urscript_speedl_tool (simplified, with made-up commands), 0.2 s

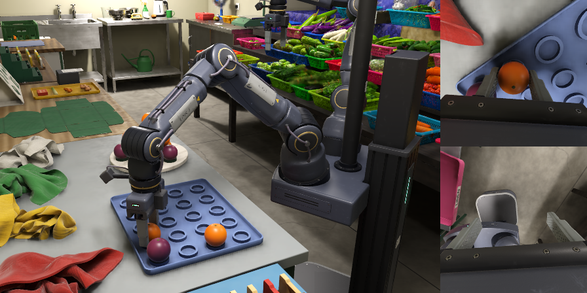R 220 256 1728, 0 100 0, 58 0 81, 110. L -162 554 848, 0 100 0, 23 0 97, 48. Base. Camera 586, 0 37 93, 100 0 0

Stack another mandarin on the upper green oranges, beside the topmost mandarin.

right: speedl(in_tool([0.000, 0.000, 0.000, 0.00, 0.00, 0.00]), a=5)
right: rq_move(0)
left: speedl(in_tool([-0.002, 0.005, -0.023, 0.00, 0.03, 0.00]), a=5)
left: rq_move(152)
set_base([0.000, 0.000, 0.00])
